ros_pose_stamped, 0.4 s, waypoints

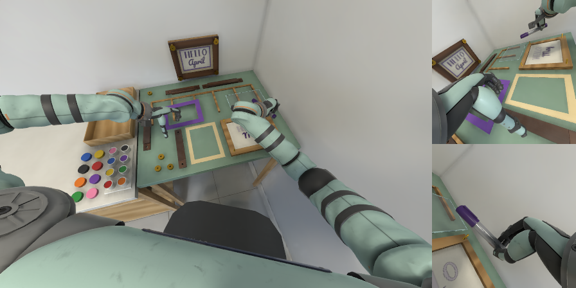R 572 -125 116, 32 -37 -87, 64 -59 49, 12, tips 12 26 104, 17 51 105, 4 51 105. L 432 249 117, -10 -30 -95, -95 31 0, 67, tips 13 11 103, 19 -67 88, 4 -71 94. Base. Head 10 53. Camera 119 15 571, 50 11 -86, 18 -98 -2
right_pose: {position: {x: 0.5718, y: -0.1246, z: 0.1155}, orientation: {x: 0.888, y: 0.383, z: 0.079, w: 0.241}}
right_gripper: {position: 0.0122}
right_thumb: {thumb_x: 0.0123, thumb_y: 0.0257, thumb_z: 0.1041}
right_index: {index_x: 0.0174, index_y: 0.0505, index_z: 0.1050}
right_middle: {middle_x: 0.0037, middle_y: 0.0506, middle_z: 0.1054}
left_pose: {position: {x: 0.4321, y: 0.2491, z: 0.1174}, orientation: {x: 0.578, y: -0.799, z: 0.094, w: 0.133}}
left_gripper: {position: 0.0674}
left_thumb: {thumb_x: 0.0127, thumb_y: 0.0107, thumb_z: 0.1032}
left_index: {index_x: 0.0193, index_y: -0.0674, index_z: 0.0881}
left_middle: {middle_x: 0.0044, middle_y: -0.0711, middle_z: 0.0936}
base: {forward: 0.0000, left: 0.0000, turn_left: 0.000}
head: {pan: 0.180, tilt: 0.932}

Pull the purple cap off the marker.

right_pose: {position: {x: 0.5557, y: -0.0485, z: 0.1583}, orientation: {x: 0.769, y: 0.522, z: 0.120, w: 0.349}}
right_gripper: {position: 0.0000}
right_thumb: {thumb_x: 0.0135, thumb_y: 0.0387, thumb_z: 0.1002}
right_index: {index_x: 0.0168, index_y: 0.0431, index_z: 0.1029}
right_middle: {middle_x: 0.0036, middle_y: 0.0445, middle_z: 0.1030}
left_pose: {position: {x: 0.4387, y: 0.2248, z: 0.1102}, orientation: {x: 0.601, y: -0.754, z: 0.153, w: 0.216}}
left_gripper: {position: 0.0673}
left_thumb: {thumb_x: 0.0126, thumb_y: 0.0105, thumb_z: 0.1035}
left_index: {index_x: 0.0193, index_y: -0.0673, index_z: 0.0880}
left_middle: {middle_x: 0.0044, middle_y: -0.0710, middle_z: 0.0935}
base: {forward: -0.0001, left: 0.0001, turn_left: 0.000}
